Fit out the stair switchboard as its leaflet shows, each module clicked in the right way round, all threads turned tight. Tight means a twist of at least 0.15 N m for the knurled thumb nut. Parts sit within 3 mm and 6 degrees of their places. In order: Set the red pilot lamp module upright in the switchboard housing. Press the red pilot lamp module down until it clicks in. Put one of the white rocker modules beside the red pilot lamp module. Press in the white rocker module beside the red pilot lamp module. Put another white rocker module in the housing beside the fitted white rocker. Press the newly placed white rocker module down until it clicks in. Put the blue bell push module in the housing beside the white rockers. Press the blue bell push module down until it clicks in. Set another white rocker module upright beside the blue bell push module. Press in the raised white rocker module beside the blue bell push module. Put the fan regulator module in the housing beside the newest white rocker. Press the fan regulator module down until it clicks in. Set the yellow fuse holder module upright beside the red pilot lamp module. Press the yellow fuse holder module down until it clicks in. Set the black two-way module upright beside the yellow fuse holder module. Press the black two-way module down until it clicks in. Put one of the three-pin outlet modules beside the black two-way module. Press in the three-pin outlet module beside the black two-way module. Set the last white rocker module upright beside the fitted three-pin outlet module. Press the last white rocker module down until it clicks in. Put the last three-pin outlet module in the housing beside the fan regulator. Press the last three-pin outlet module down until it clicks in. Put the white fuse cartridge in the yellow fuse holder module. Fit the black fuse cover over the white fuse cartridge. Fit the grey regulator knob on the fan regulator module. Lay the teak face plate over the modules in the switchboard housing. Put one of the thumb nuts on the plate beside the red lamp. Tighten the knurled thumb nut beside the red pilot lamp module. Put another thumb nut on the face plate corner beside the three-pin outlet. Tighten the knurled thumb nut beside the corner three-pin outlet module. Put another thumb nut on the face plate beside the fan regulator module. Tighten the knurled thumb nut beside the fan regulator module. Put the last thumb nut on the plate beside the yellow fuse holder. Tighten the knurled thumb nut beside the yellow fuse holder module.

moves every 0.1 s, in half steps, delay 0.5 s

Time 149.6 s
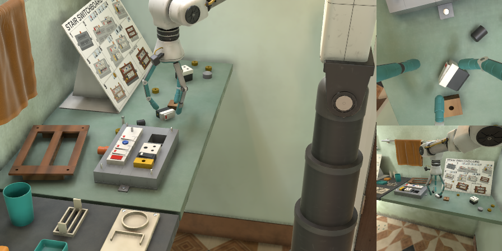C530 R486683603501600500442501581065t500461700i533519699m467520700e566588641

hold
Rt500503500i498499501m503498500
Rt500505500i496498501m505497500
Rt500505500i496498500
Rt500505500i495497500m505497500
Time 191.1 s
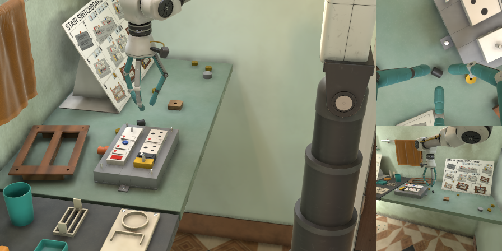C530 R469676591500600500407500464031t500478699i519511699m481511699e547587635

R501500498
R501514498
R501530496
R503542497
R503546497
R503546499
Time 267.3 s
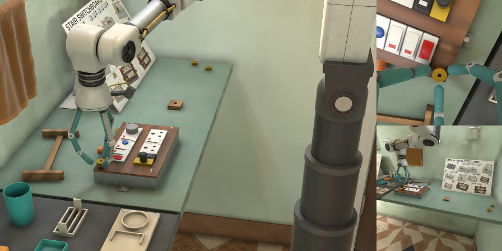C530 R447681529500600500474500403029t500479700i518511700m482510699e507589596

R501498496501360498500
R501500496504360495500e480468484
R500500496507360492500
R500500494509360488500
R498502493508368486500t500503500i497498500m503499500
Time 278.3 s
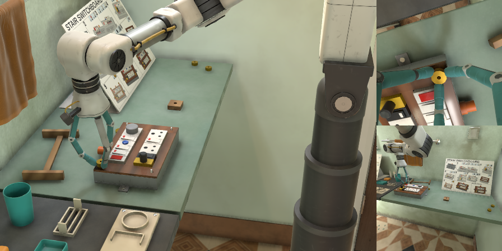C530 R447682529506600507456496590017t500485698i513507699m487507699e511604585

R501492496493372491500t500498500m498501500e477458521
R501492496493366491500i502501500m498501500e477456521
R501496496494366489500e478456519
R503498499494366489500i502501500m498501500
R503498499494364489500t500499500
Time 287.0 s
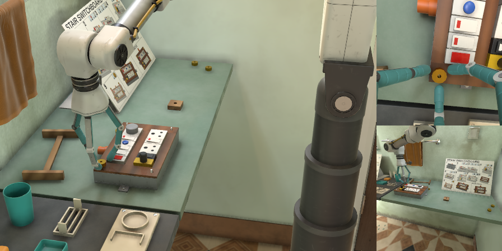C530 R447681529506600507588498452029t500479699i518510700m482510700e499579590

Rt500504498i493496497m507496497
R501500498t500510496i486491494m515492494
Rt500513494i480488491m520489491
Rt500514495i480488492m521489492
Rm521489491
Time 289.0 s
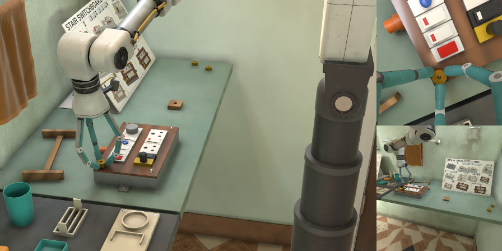C530 R447682529506600507529506404017t500485698i514506699m488508699e501583589

R503498499508644512500
R502498501508644512500
R503498499508644512500
R503498499508644512500e517534489
R503498499508644512500
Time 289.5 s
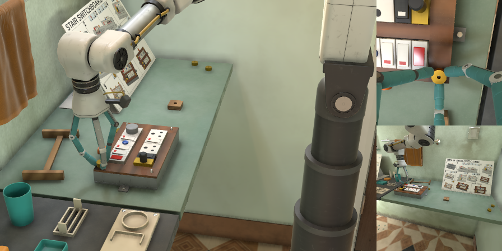C530 R447682529505600508430509429017t500485698i513507699m487507699e504590589

R503498499508642512500
R503498499506642511500e519538484
R503498499508644512500
R503496499507618509500t500507498i489495496m510493496
R503494499505572504500t500499500i500500501m501500500
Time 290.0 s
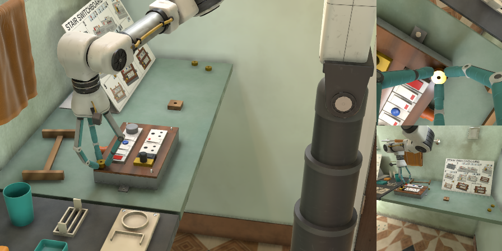C530 R447682529505600508402504519017t500485698i512507699m487507699e508597588

R501492498502506501500i500501500m499500500
R501490498498440495500t500499500i500502500m498500500e485476511
R501490496495394492500t500499500i500502499m498501500e478462519
R501492498493372491500t500498500i502501500m498501500e477456521
R503494499492366493500t500498500i502500500e484460526
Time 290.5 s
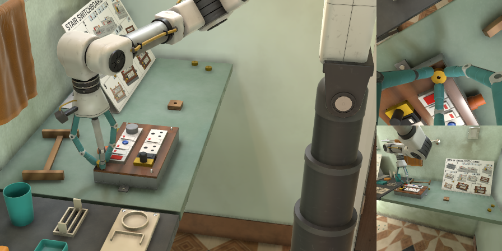C530 R447682529506600507472495596017t500484698i513507699m487508699e512606584

R502498501489364496500i503501500m498501500
R504500500485362499500m498501500
R504502500484362502500t500499500m498501500
R504504501488386504500t500503501i497498501m505498500e503474537
R504508500492430503500m505498500
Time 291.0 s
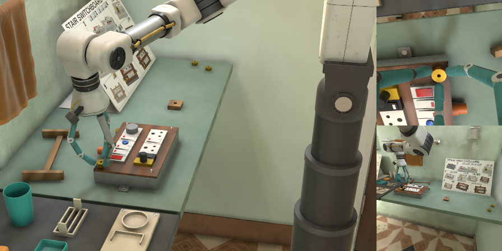C530 R447681529505600508426499567024t500481699i515509699m484509699e510602586

R503508499t500504500i496498500
Rt500501499m502499499
Rt500506498i491495497m508495497
Rt500511496i485492494m515491494
Rt500513496i482490493m517490493
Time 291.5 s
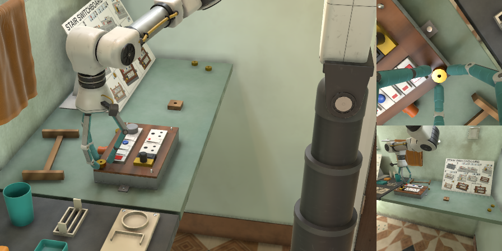C530 R447682529500600501402500479024t500481699i516509700m485509700e509595594

hold
R501498498500504500500t500512496i482489493m517490493
R501498498500522500500t500513496i482489492m518490493
R501498498500542500500
R501498496500558500500
R501498496500564500500i480491492m516488493
R501498496500566500500i478493492
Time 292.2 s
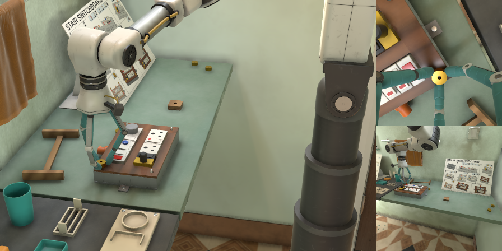C530 R447683529500600500404500472017t500485698i513508699m488507699e509595595

R501498496500566500500t500515495i476492491m517485492
R501498496500566500500m518485491e507514494
R501498496500562500500
R501498496500544500500m517484491
hold
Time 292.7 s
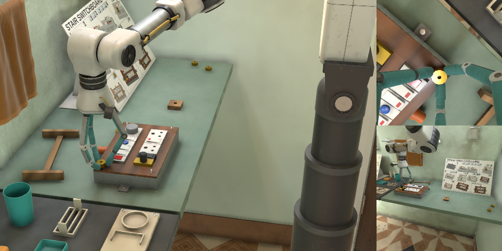C530 R447683529500600500400500501017t500485698i515505699m489509699e511597594

Ri475493490
hold
Ri475494490m516483491
hold
Rt500508497i487497496m508491496
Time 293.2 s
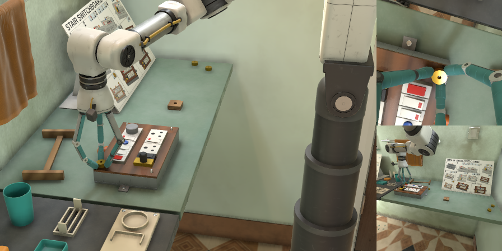C530 R447683529500600499411500546017t500485698i515505699m489509699e512601593

R501496498t500499500i500499500m501500500
Ri501500500m500501500
Rt500498500i501501500m499501500
Ri501501500m498500500
Rt500498500i502502500m498500500
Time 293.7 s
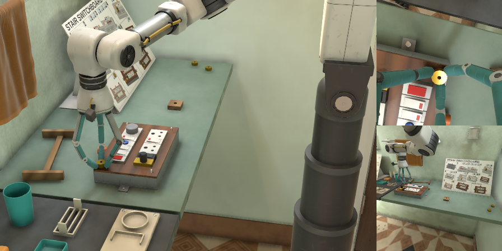C530 R447683529500600499412500548017t500485698i514506699m489509699e513601593

hold
Ri502502500m498501500
R501498496502476501500i501502500m497501500
R501498496502434501500t500499501m497500500
R501498496502398501500t500498501i500502500
R503498497500378500500m498500500
R503498499500394500500m499500500e485468511
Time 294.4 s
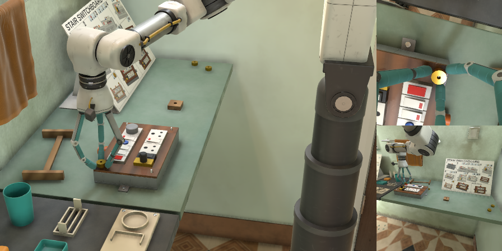C530 R447683529500600499412500548025t500481699i518508699m486510699e513601593

R503498499500434500500
Rt500505500i496498500m504497500
R503500497
Rt500505500i496498500m504498500
Rt500501500
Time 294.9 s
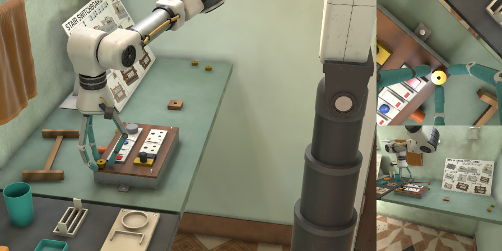C530 R447683529500600500400500500029t500479700i518510699m482511699e511597594

R501498498t500507498i492495497m509495497
Rt500512495i486492494m515491494
R501498498500504500500t500512495i485491494m515491494
R501498498500512500500
R501496498500518500500
R501496498500522500500t500511497
R501496496500522500500
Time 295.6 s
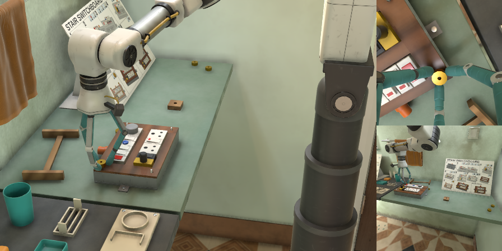C530 R447683529500600500404500472019t500484700i514508699m486508699e509595595

R501496496500524500500
R501496496500524500500i484495495m512490495
R501496496500524500500t500513496i482494494m514488494
R501498496500524500500t500515495i479493492m516486492
R501498496500524500500t500516494i477492491m518484491
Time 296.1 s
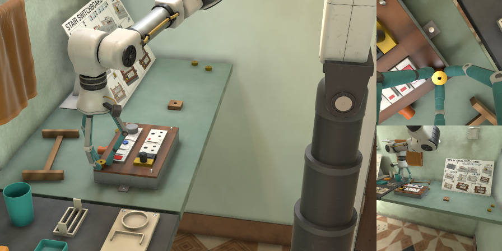C530 R447683529500600500402500480017t500485698i514507699m488508699e510596595

R501496496500524500500m517483491
R501496496500524500500i476494491
R501496498500524500500m516481491
R501498498502524501500i477496492e500500500
R502498501502524501500
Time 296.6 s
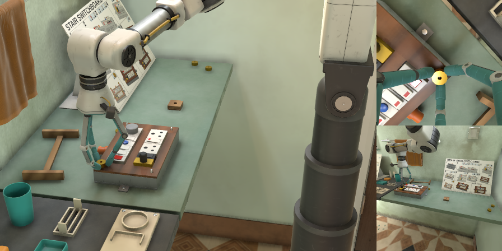C530 R447683529500600500400500498017t500485699i514506699m488509699e511597594

R502496501502524501500i477498492m516478491
R502496501500524500500
R502496501500524500500i476500492m514476491
R502498501500524500500
R502498501500524500500i476501492m514475490
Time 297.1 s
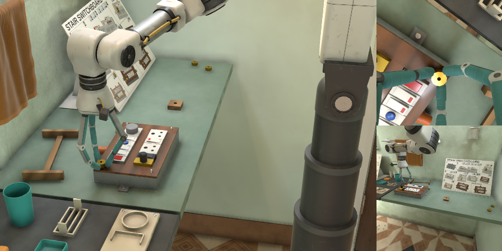C530 R447683528500600500401500515016t500486698i513504698m488511699e511599593

R502496501500520500500
Ri475502492m514474490
hold
hold
Ri474502491m519486491
